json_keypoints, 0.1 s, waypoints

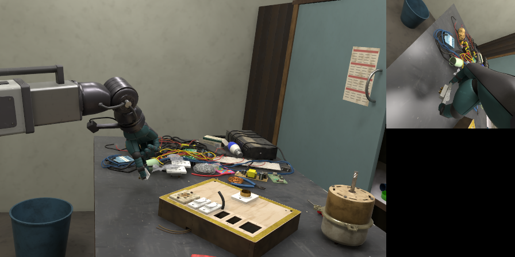R 650 -256 811, 7 -39 -92, 86 48 -13, 28, tips 15 12 122, 15 78 123, 7 31 71, -8 28 66, -17 30 57. Camera -120 -817 1158, 85 48 -23, 51 -86 10
{"arm": {"points": [641.1, -209.5, 921.8, 629.3, -267.3, 814.7, 670.5, -244.2, 808.3], "thumb": [15.4, 12.0, 122.4], "index": [15.4, 77.9, 123.3], "middle": [6.6, 31.3, 71.4], "ring": [-7.8, 27.9, 65.6], "little": [-17.0, 30.4, 57.4]}}

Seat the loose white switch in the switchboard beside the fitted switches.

{"arm": {"points": [638.9, -178.4, 915.2, 630.8, -250.7, 818.3, 661.9, -239.1, 812.9], "thumb": [16.1, 25.1, 120.3], "index": [16.5, 63.6, 122.2], "middle": [6.6, 31.8, 70.3], "ring": [-7.8, 28.9, 63.8], "little": [-15.9, 31.3, 56.5]}}
